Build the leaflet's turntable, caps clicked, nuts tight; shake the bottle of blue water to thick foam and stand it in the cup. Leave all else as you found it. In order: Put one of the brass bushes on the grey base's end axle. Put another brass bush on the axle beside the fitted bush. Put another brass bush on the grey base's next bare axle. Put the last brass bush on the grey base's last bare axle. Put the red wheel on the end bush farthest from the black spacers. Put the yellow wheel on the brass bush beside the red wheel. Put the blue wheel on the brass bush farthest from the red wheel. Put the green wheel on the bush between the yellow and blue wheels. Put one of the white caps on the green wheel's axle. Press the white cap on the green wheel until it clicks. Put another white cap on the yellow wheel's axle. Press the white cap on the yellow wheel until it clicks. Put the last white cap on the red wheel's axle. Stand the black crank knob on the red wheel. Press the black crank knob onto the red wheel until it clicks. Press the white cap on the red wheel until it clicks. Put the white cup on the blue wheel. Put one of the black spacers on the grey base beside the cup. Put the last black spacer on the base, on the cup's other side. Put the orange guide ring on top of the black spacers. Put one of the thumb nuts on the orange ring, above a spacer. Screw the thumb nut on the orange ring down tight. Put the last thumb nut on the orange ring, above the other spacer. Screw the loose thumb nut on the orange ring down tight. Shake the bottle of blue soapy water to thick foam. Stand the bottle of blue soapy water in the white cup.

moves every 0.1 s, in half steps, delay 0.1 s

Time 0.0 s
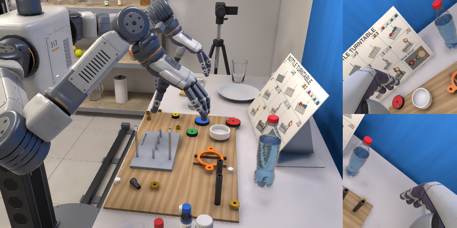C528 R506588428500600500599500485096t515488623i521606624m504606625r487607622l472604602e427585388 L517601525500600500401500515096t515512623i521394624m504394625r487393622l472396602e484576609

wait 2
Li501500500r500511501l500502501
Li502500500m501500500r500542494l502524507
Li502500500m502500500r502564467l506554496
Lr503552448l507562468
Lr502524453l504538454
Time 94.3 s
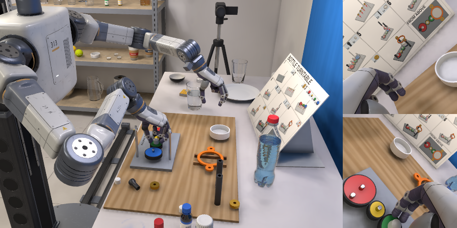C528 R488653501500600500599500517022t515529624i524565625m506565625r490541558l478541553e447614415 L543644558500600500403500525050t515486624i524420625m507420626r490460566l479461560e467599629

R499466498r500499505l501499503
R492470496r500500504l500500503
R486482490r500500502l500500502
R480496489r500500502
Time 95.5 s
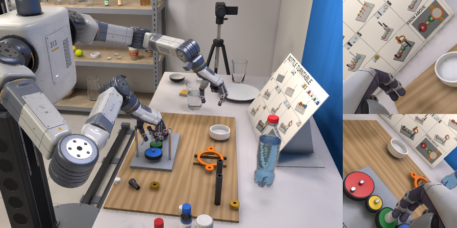C528 R484650499502600501599498516021t515529624i523564625m506565625r490540566l479539560e445612412 L543644558500600500403500525050t515486624i524420625m507420626r490460566l479461560e467599629

Ri501503501
Ri501504502
R496524498
R493530497i501504502
R492532496i501505502
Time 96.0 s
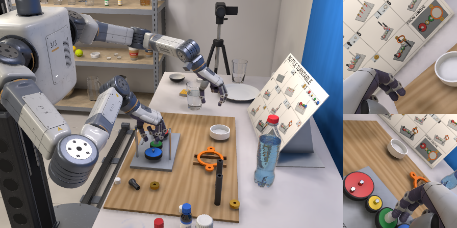C528 R485650499503600501599497516021t515529624i523563625m506565625r490540566l478539560e445613412 L542644558500600500403500525050t515486624i524420625m507420626r490460566l479461560e467599629

R492532496
Ri501505502
Ri501505502
Ri501506502
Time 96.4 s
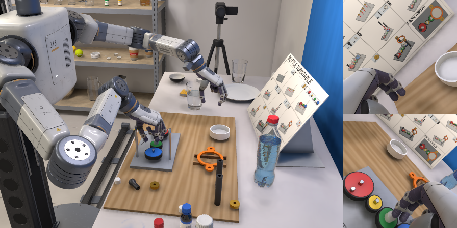C528 R484650499504600502599496516021t515529624i523564625m506565625r490540566l478539560e444613411 L542644558500600500403500525050t515486624i524420625m507420626r490460566l479461560e467599629

R496530498
R496522498i502506502
R497512500
R500502500
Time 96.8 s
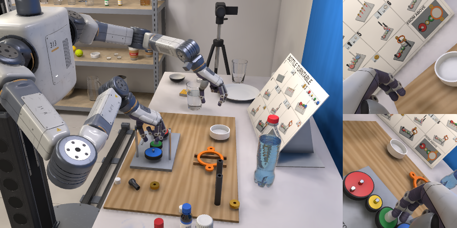C528 R484650499503600502599497516022t515529624i524565625m506565625r490540566l478539560e444613411 L542644558500600500403500525050t515486624i524420625m507420626r490460566l479461560e467599629

R504492502i501505502
R510486507
R518484512i499500500
R521494512i499496498
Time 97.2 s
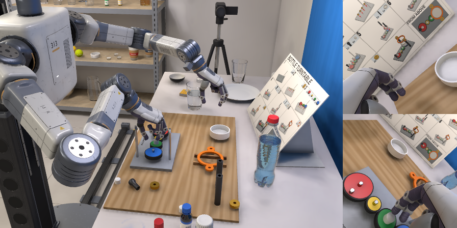C528 R485648499501600500599499517024t515529624i525570627m506565625r490540566l478539560e446612413 L543644558500600500403500525050t515486624i524420625m507420626r490460566l479461560e467599629

R520506511
R512524506i500497499
R504536502i500499500
R498528501t500499500
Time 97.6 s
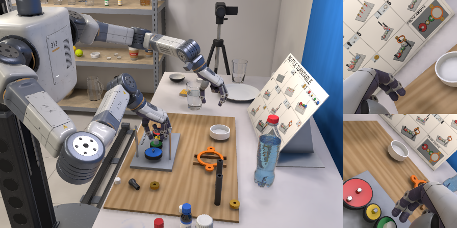C528 R489650501500600500599500517022t515529624i524566625m506565625r490540566l478539560e448612415 L543644558500600500403500525050t515486624i524420625m507420626r490460566l479461560e467599629

hold
R500502500
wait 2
Rt500504500i500494500m500495500
hold
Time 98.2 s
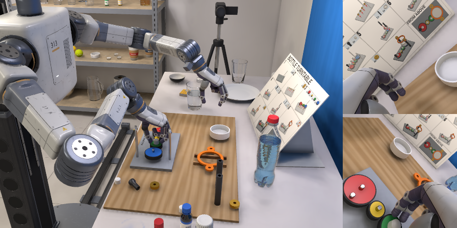C528 R488653501500600500599500517023t515528624i524565626m506565625r490540566l478539560e447614415 L543644558500600500403500525050t515486624i524420625m507420626r490460566l479461560e467599629

Rt500504500i500494500m500495500
Rt500504500i500494500m500495500
Ri499499499m500495500
Rt500499500m500495500
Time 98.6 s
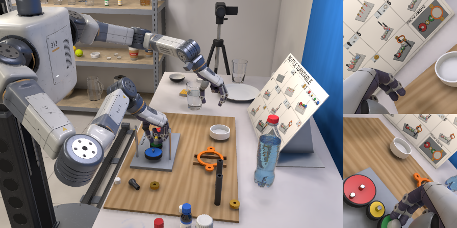C528 R488653501500600500599500517013t515532624i525559626m506559626r490540566l478539560e447614415 L543644558500600500403500525050t515486624i524420625m507420626r490460566l479461560e467599629

Rt500503499i499496499m500499499
Rt501508498i499493499m500497498r500500497l501501498
R500500500t501509498
R500496500r500500497l501501497
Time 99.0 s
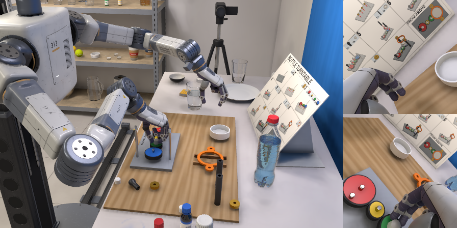C528 R488653501500600500599500517011t515532624i524559626m507558625r490540564l479539559e447614415 L543644558500600500403500525050t515486624i524420625m507420626r490460566l479461560e467599629

Rt500507498i499494498r500500497l501500497
hold
Rt500508498i499493498m499496498r500500497l500500498
Rt501510497r500500497l500500498
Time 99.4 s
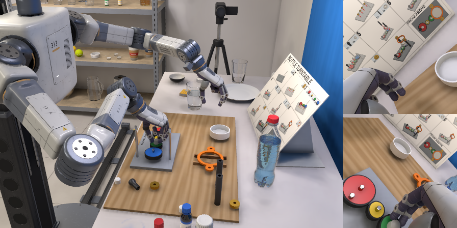C528 R489653501500600500599500517011t515532624i524559626m507558625r490540561l479540555e447614415 L543644558500600500403500525050t515486624i524420625m507420626r490460566l479461560e467599629

Rt501511497l500500498
Rt501508497i499495498
Rt500503499i499498499m500499499r500500501l500500501
Rt500499500i500501500m500501500
Rt500497500i500503500m500504500
R500494500t500495500i500505500m500506500
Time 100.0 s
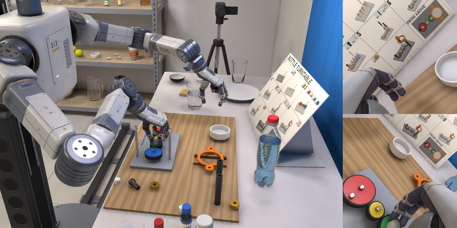C528 R489653501500600500599500517012t515532624i524560626m506558625r490540560l479540554e447614415 L543644558500600500403500525050t515486624i524420625m507420626r490460566l479461560e467599629

R500474500t500492500i499510499m500509500r500500502l500500502e510482497
R500450500t500496500i499507499l500500503
R500424500r500500502
R499408498r500500502
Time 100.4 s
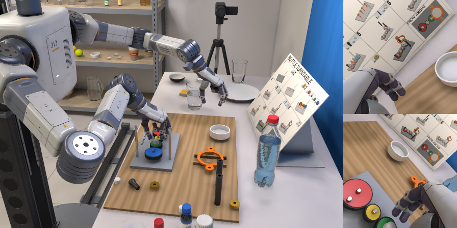C528 R489647501501600500599499516028t515525624i524568625m506567625r490540562l478540556e449611415 L543644558500600500403500525050t515486624i524420625m507420626r490460566l479461560e467599629

R504396482i500499500r500500502l500500502
R511398463r500500502e509438471
R521436426500492500500r500500502
R527486397500484500500r500500502l501500501
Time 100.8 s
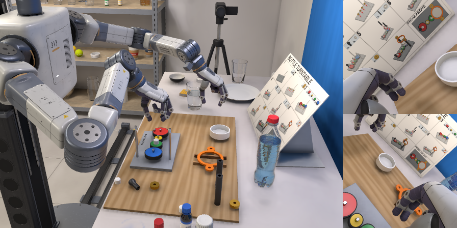C528 R490627498501600500599499517028t515525624i523568625m506568625r490540564l478540559e453601413 L543644558500600500403500525050t515486624i524420625m507420626r490460566l479461560e467599629

R531526382501478502500
R531542382501474502500
R533550384500472500500
R531550385499472498500
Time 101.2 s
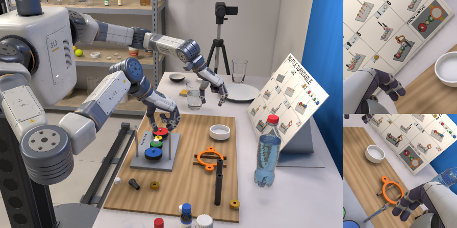C528 R496629476500600501595500531027t515525624i523568625m506568625r490540566l479540560e435597395 L543644558500600500403500525050t515486624i524420625m507420626r490460566l479461560e467599629

R531550385499472498500
R529548386500472500500
R530548390500474500500
R528546402500476500500
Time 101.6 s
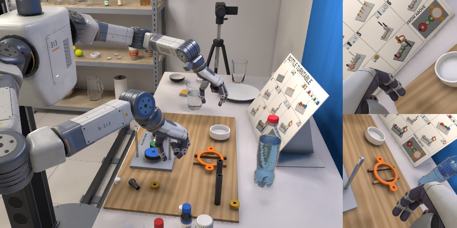C528 R502639452500600500587500549027t515525624i523568625m506568625r490540566l479540560e419594386 L543644558500600500403500525050t515486624i524420625m507420626r490460566l479461560e467599629

R523546415499478498500
R520548427499480498500
R515548445499486498500
R511546463e502508503
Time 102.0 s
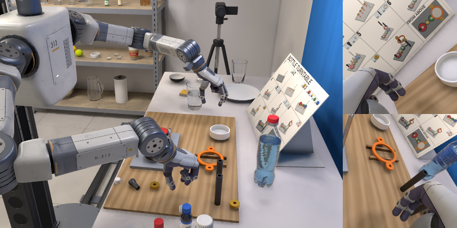C528 R507649434500600500579500562027t515525624i523568625m506568625r490540566l479540560e415595385 L543644558500600500403500525050t515486624i524420625m507420626r490460566l479461560e467599629

R506540481e505508504
R501532492e504504502
R500520497e501506502
hold
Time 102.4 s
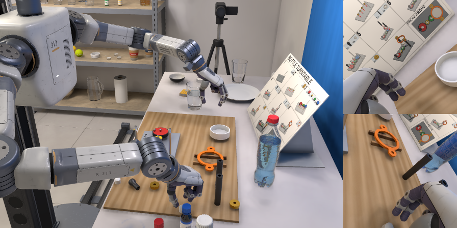C528 R509657429500600500577500564027t515525624i523568625m506568625r490540566l479540560e415596386 L543644558500600500403500525050t515486624i524420625m507420626r490460566l479461560e467599629

hold
hold
R498502501
R500506500
R500510500
